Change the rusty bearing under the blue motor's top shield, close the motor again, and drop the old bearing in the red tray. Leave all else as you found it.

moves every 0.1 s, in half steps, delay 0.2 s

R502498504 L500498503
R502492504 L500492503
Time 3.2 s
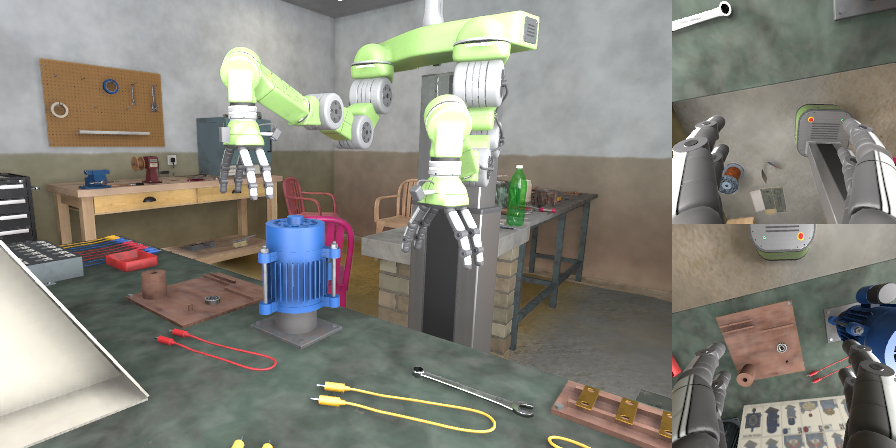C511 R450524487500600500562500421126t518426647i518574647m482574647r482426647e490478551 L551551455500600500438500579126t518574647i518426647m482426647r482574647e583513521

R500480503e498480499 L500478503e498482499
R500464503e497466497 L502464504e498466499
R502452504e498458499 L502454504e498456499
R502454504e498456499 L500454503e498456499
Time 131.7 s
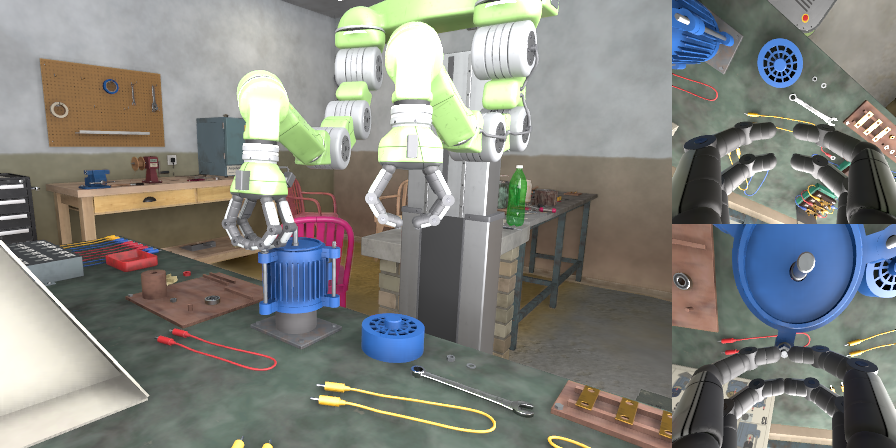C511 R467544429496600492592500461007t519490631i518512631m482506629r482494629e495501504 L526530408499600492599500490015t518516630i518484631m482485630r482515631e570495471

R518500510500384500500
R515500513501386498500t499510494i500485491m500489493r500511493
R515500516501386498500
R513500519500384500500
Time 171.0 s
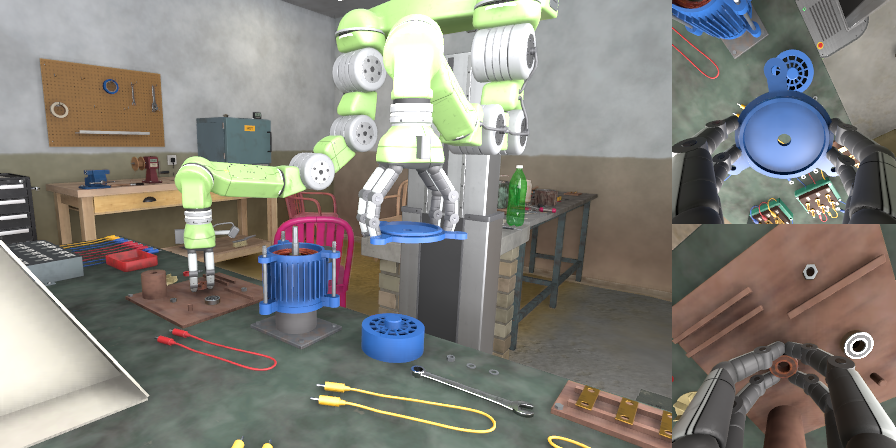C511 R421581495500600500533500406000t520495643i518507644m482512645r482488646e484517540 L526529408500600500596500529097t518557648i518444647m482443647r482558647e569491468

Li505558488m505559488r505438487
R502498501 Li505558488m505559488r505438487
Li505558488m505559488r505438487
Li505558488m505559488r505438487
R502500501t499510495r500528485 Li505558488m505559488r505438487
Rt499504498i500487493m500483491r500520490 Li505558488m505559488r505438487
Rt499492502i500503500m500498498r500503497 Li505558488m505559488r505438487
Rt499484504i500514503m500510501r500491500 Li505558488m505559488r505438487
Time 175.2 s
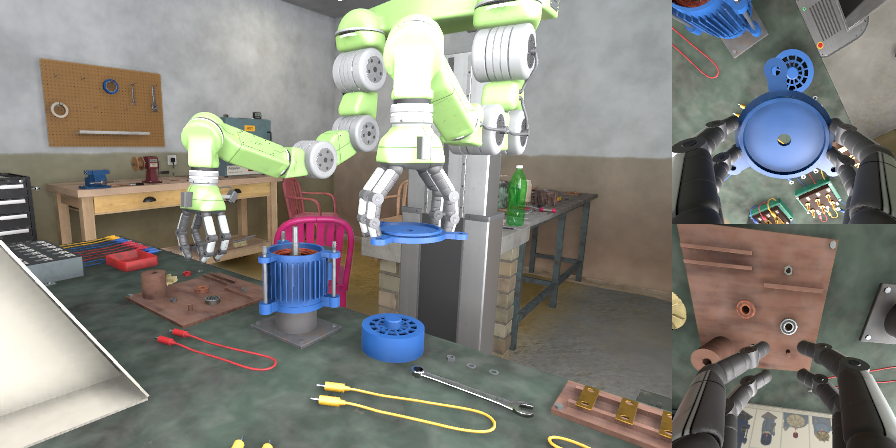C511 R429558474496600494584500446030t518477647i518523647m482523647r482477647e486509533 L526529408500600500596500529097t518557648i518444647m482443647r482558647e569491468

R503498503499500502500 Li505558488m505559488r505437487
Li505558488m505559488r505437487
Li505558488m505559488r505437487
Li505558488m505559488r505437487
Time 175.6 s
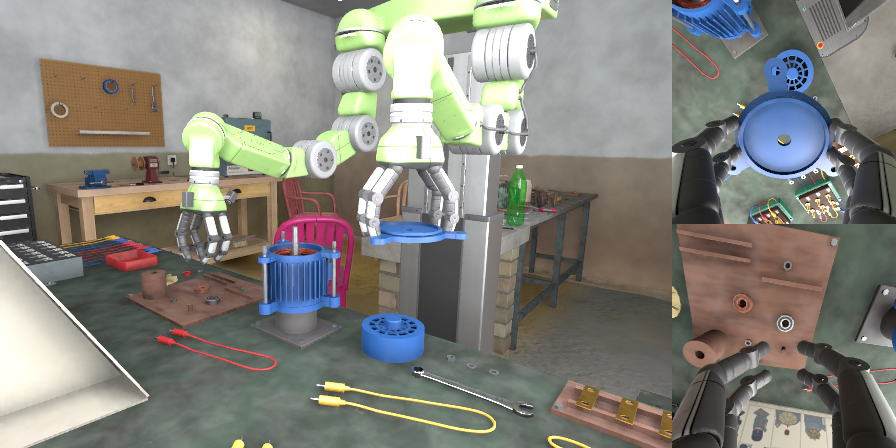C511 R429558473495600493586500449030t518477647i518523647m482523647r482477647e486509532 L526529408500600500596500529097t518557648i518444647m482443647r482558647e569491468

Rt500498501i500502501m500502501r500498501 Li505558488m505559488r505437487
Rt500486504i500515504m500515504r500486504 Li505558488m505559488r505437487
Rt500470504i500533504m500533504r500467504 Li505558488m505559488r505437487
Rt500456500i500544500m500544500r500456500 Li505558488m505559488r505437487
Rt500466497i500538496m500538496r500462496 Li505558488m505559488r505437487
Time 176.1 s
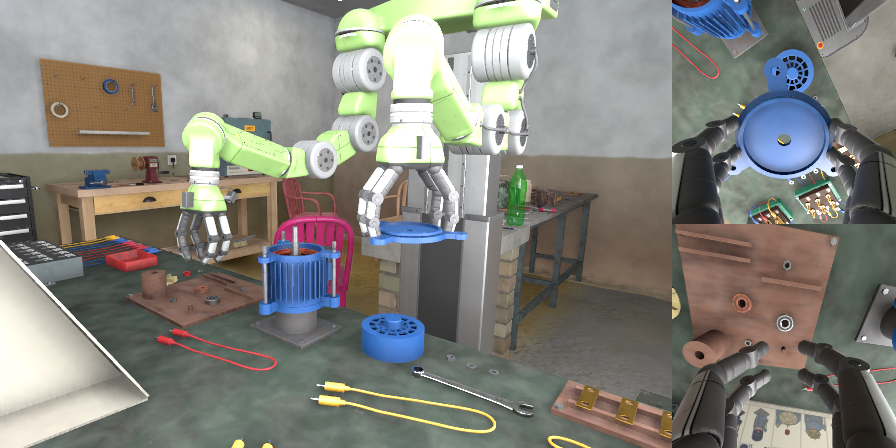C511 R429558473495600493586500449037t518474649i518526648m482526648r482474648e486509532 L526529408500600500596500529097t518557648i518444647m482443647r482558647e569491468

Rt500476495 Li505558488m505559488r505437487
Rr500490497 Li505558488m505559488r505437487
Li505558488m505559488r505437487
Rt500499499 Li505558488m505559488r505437487
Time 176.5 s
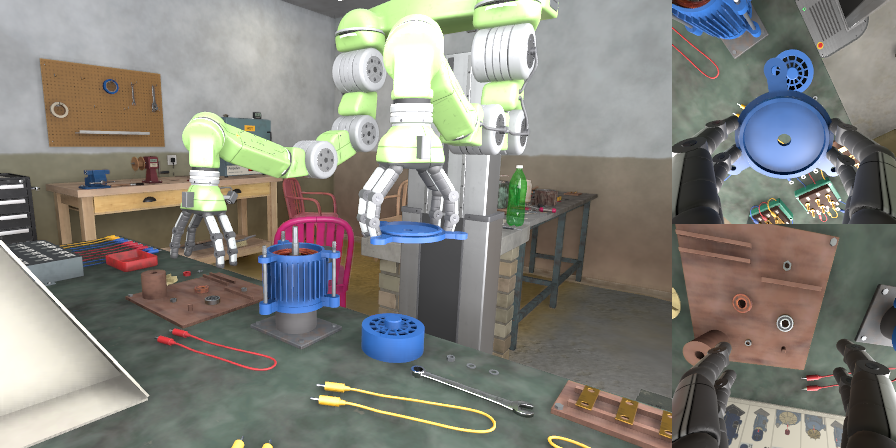C511 R429558473495600493586500449124t518430648i518570648m482570648r482430648e486509532 L526529408500600500596500529097t518557648i518444647m482443647r482558647e569491468

R500500503t500511500i500495500m500495500r500505500 Li505558488m505559488r505437487
R500502503t500513500i500489500m500489500r500511500 Li505558488m505559488r505437487
R502510501t500512500i500489500m500489500r500511500 Li505558488m505559488r505437487
R503518503t500508499i500490499m500490499r500510499 Li505558488m505559488r505437487
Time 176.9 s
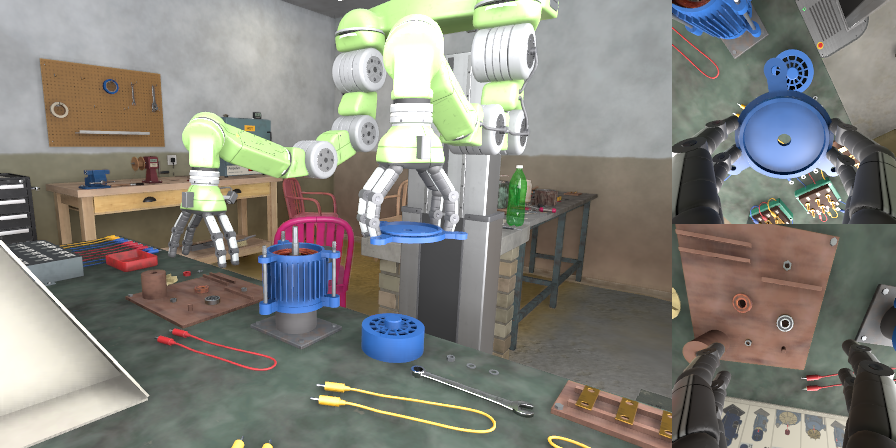C511 R429558473495600493586500449126t518428647i518573647m482573647r482427647e486509532 L526529408500600500596500529097t518557648i518444647m482443647r482558647e569491468

R503526503t500506499i500490499m500490499r500510499 Li505558488m505559488r505437487
R500532503t500505500i500489500m500489500r500511500 Li505558488m505559488r505437487
R500532503t500505500i500488500m500488500r500512500 Li505558488m505559488r505437487
R502534504t500506500i500488498m500488498r500512498 Li505558488m505559488r505437487
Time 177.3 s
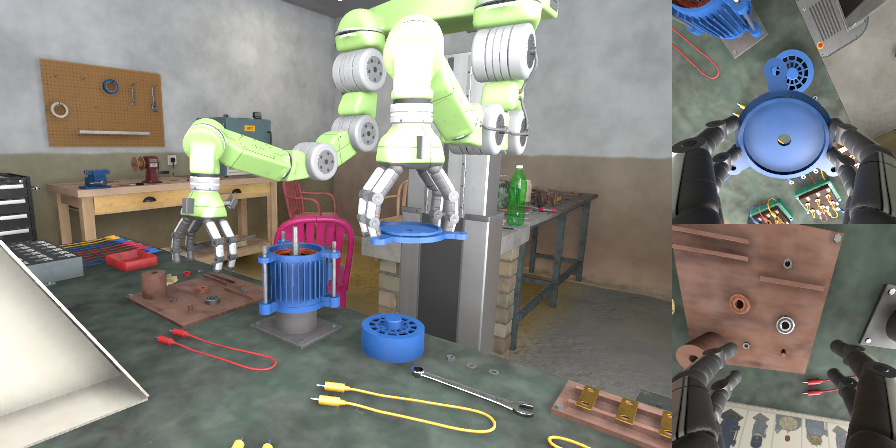C511 R429562473495600493586500449101t518442646i518558647m482558647r482442647e486510532 L526529408500600500596500529097t518557648i518444647m482443647r482558647e569491468

R502542501t500507500i500488495m500488495r500512495 Li505558488m505559488r505437487
R502554501t500508500i500488489m500488489r500512489 Li505558488m505559488r505437487
R503550503t500508499i500487486m500487486r500513486 Li505558488m505559488r505437487
R503532503t500509495i500489489m500489489r500511489 Li505558488m505559488r505437487
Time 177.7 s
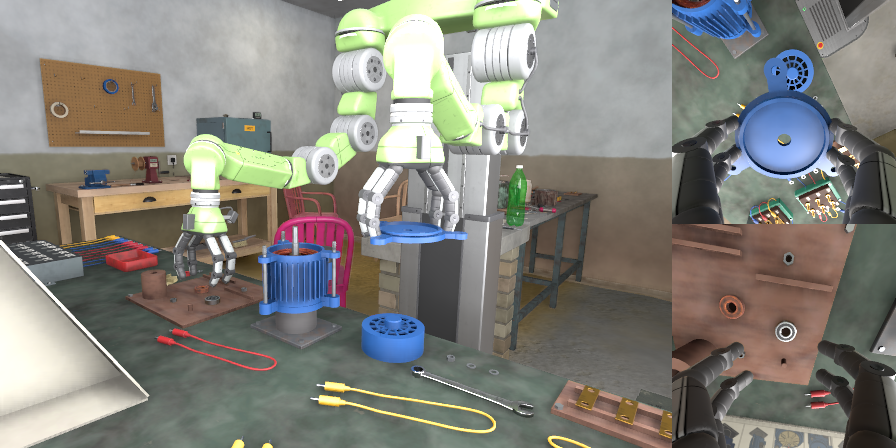C511 R429570473496600493586500449079t518449646i518543645m482543645r482457645e486513533 L526529408500600500596500529097t518557648i518444647m482443647r482558647e569491468

R500514503t500509492i500497494m500497494r500503494 Li505558488m505559488r505437487
Rt500510488i500498498m500498498r500502498 Li505558488m505559488r505437487
Rt500511488i500498499m500498499r500502499 Li505558488m505559488r505437487
Rt500509494i500498499m500498499r500502499 Li505558488m505559488r505437487
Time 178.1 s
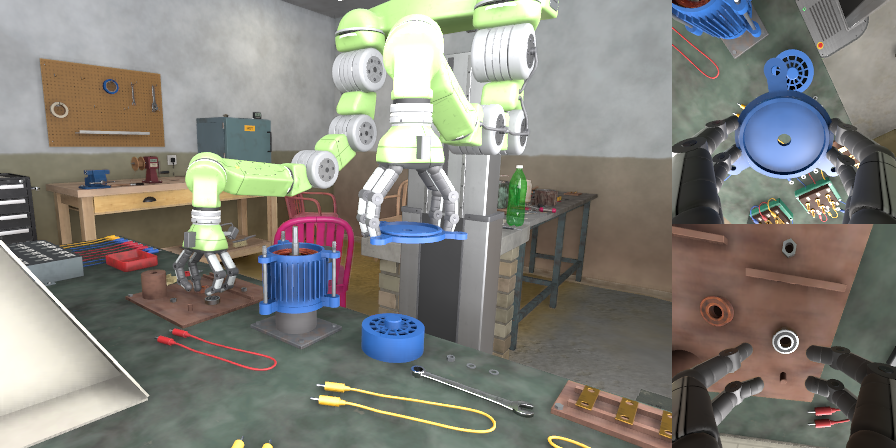C511 R429578473496600493586500449054t518460642i518530631m482530631r482470631e487515533 L526529408500600500596500529097t518557648i518444647m482443647r482558647e569491468

R502498501t500502503i500493498m500493498r500507498 Li505558488m505559488r505437487
Rt500494505i500499500m500499500r500501500 Li505558488m505559488r505437487
Rt500499498 Li505558488m505559488r505437487
Rt500503495 Li505558488m505559488r505437487
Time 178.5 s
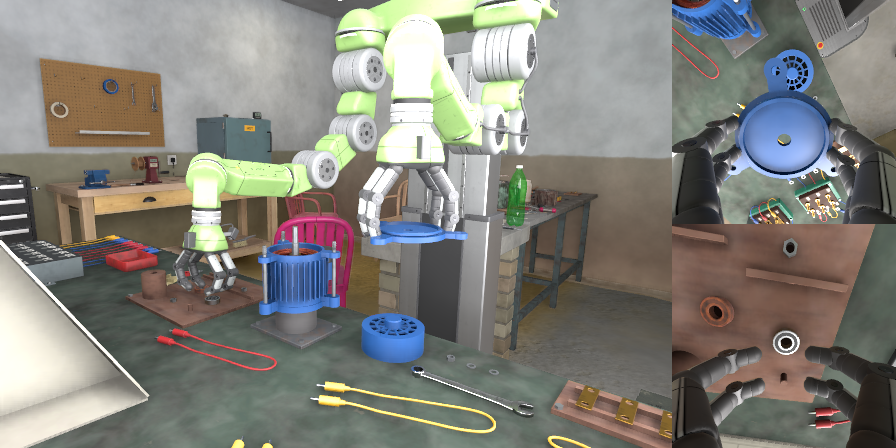C511 R429578473495600493586500449041t518471633i518528630m482528630r482472630e487515533 L526529408500600500596500529097t518557648i518444647m482443647r482558647e569491468

Rt500505495 Li505558488m505559488r505437487
Rt500503498 Li505558488m505559488r505437487
Rt500503499i500498500m500498500r500502500 Li505558488m505559488r505437487
Rt500501499i500500501m500500501r500500501 Li505558488m505559488r505437487
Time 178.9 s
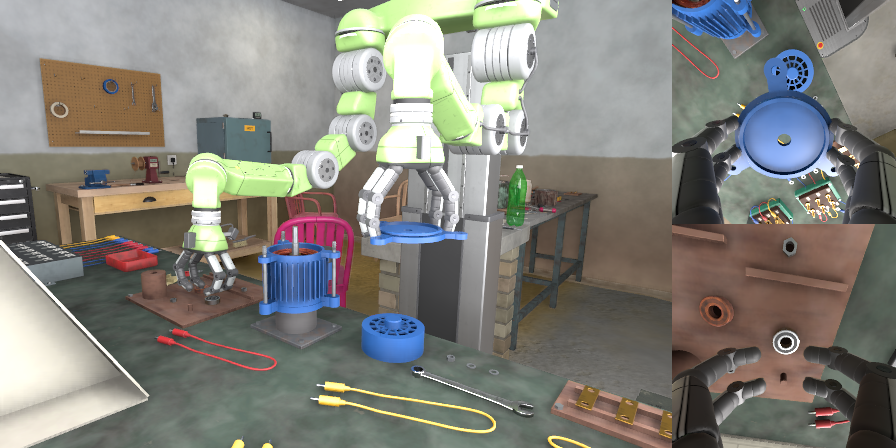C511 R429578473495600493586500449041t518471631i518527630m482527630r482473630e487515533 L526529408500600500596500529097t518557648i518444647m482443647r482558647e569491468

R503500503i500501500m500501500r500499500 Li505558488m505559488r505437487
R504506501i500501500m500501500r500499500 Li505558488m505559488r505437487
R504514501 Li505558488m505559488r505437487
R504518501 Li505558488m505559488r505437487
R503520503t500500501 Li505558488m505559488r505437487
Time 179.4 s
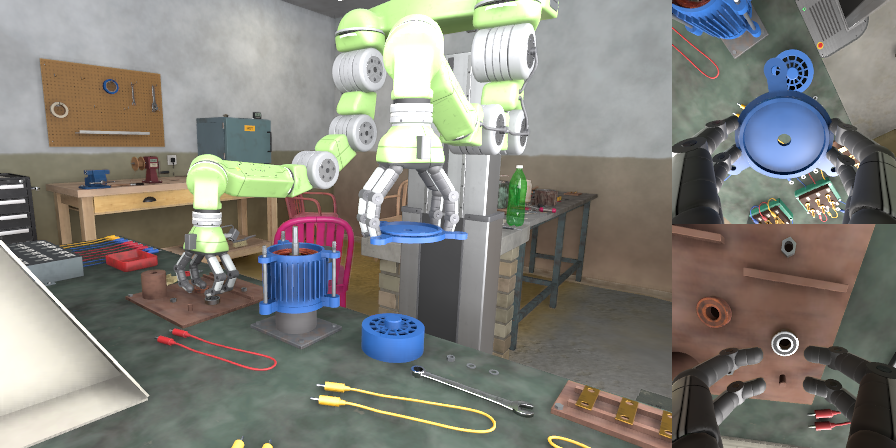C511 R430580473495600493586500449039t518472630i518528631m482528631r482472631e487515533 L526529408500600500596500529097t518557648i518444647m482443647r482558647e569491468

R503514503 Li505558488m505559488r505437487
R500508503 Li505558488m505559488r505437487
Li505558488m505559488r505437487
Li505558488m505559488r505437487
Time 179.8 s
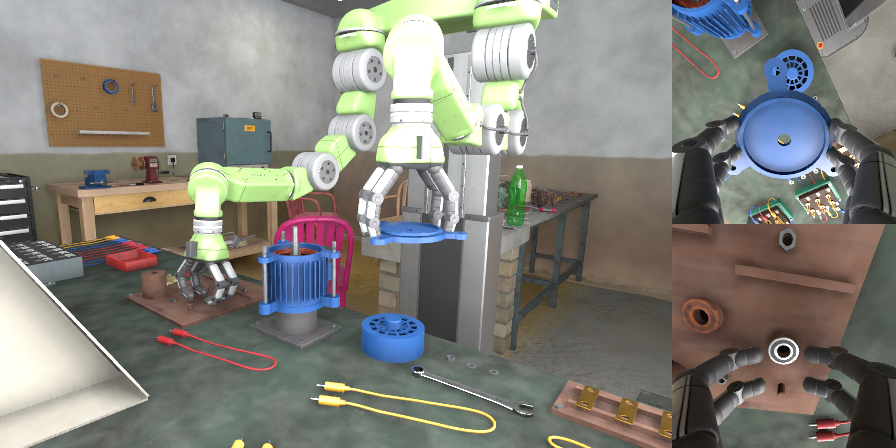C511 R430583473495600493586500449040t518472631i518528631m482528631r482472631e487516533 L526529408500600500596500529097t518557648i518444647m482443647r482558647e569491468

Li505558488m505559488r505437487
Li505558488m505559488r505437487
Li505558488m505559488r505437487
Li505558488m505559488r505437487
Li505558488m505559488r505437487
Rt500505500i500495500m500495500r500505500 Li505558488m505559488r505437487
Li505558488m505559488r505436487
Ri500495500m500495500r500505500 Li505558488m505559488r505436487
Rt500502500i500495500m500495500r500505500 Li505558488m505559488r505436487
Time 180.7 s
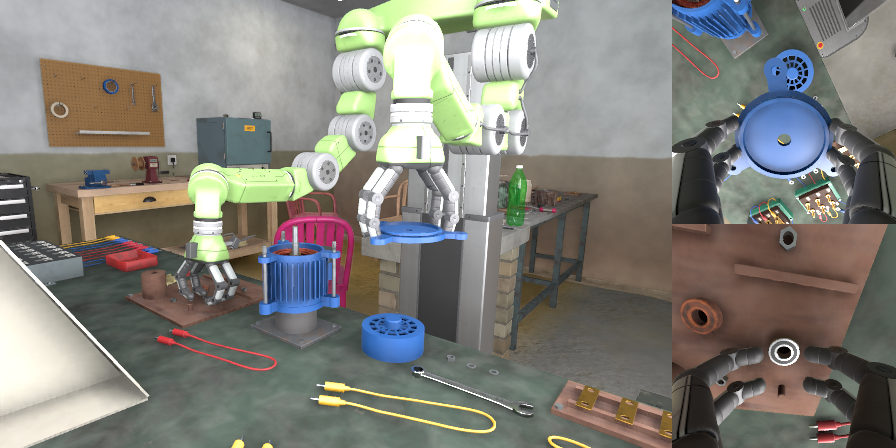C511 R430584473495600493586500449038t518473631i518527631m482527631r482473631e487516533 L526529408500600500596500529097t518557648i518444647m482443647r482558647e569491468

Rt500502500i500495500m500495500r500505500 Li505559488m505559488r505436487
Rt500502500i500495500m500495500r500505500 Li505559487m505560487r505436486
Rt500503500i500495500m500495500r500505500 Lt498463497i505559487m505560487r505435486
Rt500499499i500500499m500495500r500505500 Li505559487m505560487r505435486
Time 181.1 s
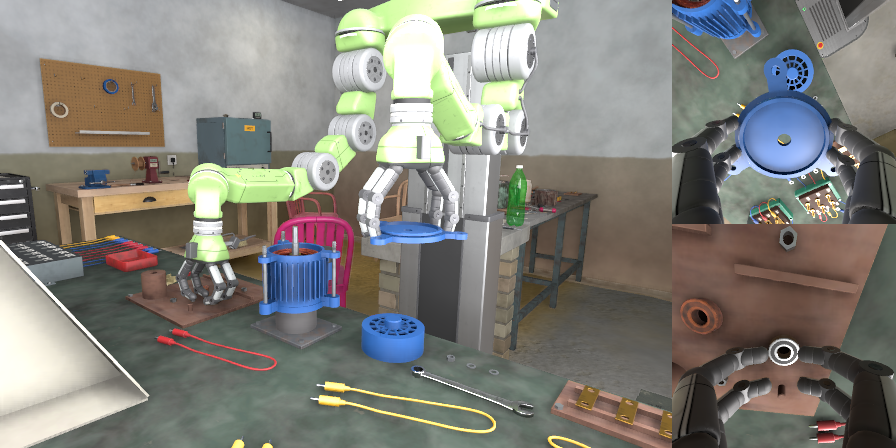C511 R430584473495600493586500449027t518478631i518521631m482521631r482479631e487516533 L526529408500600500596500529097t518557648i518444647m482443647r482558647e569491468

Ri500500499m500495500r500505500 Li505559487m505560487r505435486
Rm500495500r500505500 Li505559487m505560487r505435486
Rm500495500r500505500 Li505559487m505560487r505435486
Rm500495500r500505500 Li505559487m505560487r505435486
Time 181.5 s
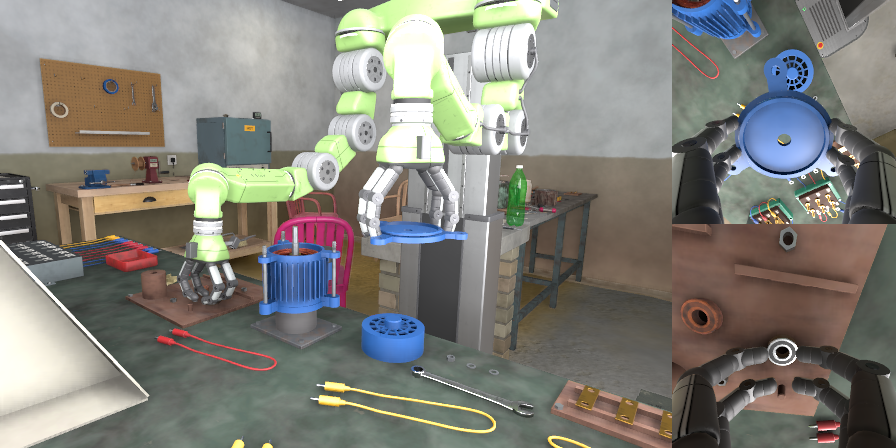C511 R430584473495600493586500449026t518477631i518520631m482515631r482485631e487516533 L526529408500600500596500529097t518557648i518444647m482443647r482558647e569491468

Rm500495500r500505500 Li505559487m505560487r505435486
Rm500495500r500505500 Li505559487m505560487r505435486
Rm500495500r500505500 Li505559487m505560487r505435486
Rt500505499i500497499m500498498r500502498 Li505559487m505560487r505435486
